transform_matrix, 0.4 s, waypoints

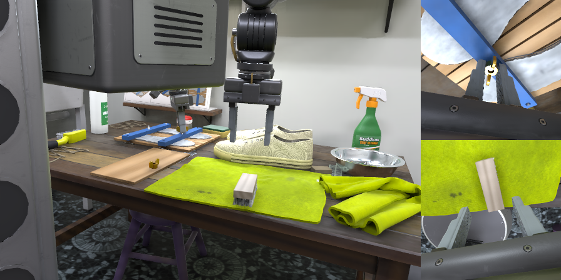R 367 -68 134, 0 0 -100, 43 -90 0, 60. L 608 361 52, 11 -7 -99, 58 81 0, 17. Base. Camera -210 -432 291, 75 61 -24, 64 -77 4
right matrix: 0.901 0.434 0.004 0.367 0.434 -0.901 0.001 -0.068 0.004 0.001 -1.000 0.134; gripper: 0.060
left matrix: -0.805 0.583 0.105 0.608 0.579 0.812 -0.070 0.361 -0.127 0.005 -0.992 0.052; gripper: 0.017
base: 0.000 0.000 0.000

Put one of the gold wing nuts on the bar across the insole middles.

right matrix: 0.901 0.434 0.005 0.367 0.434 -0.901 0.001 -0.068 0.005 0.001 -1.000 0.134
left matrix: -0.805 0.583 0.107 0.609 0.579 0.812 -0.072 0.360 -0.129 0.004 -0.992 0.051; gripper: 0.046
